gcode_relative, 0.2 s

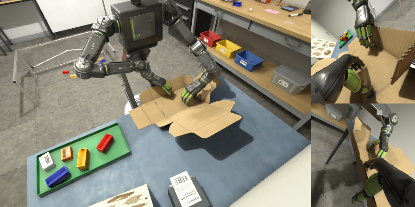R 392 -42 27, 15 3 -99, 62 77 12, 96, tips 15 -12 123, 21 106 124, 4 106 125, -12 107 122, -28 104 102. L 521 80 22, -1 -11 -99, 14 98 -11, 60, tips 16 -9 124, 21 -84 125, 4 -84 125, -12 -84 122, -28 -87 109. Base. Camera 1060 -405 760, -61 29 -74, 47 88 -4

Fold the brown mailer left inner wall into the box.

T1 G91 G1 X6.4 Y-0.3 Z3.1 A-0.1 B6.9 C0.0 S95.7
T2 G91 G1 X0.0 Y0.0 Z0.0 A0.0 B0.0 C0.0 S59.2
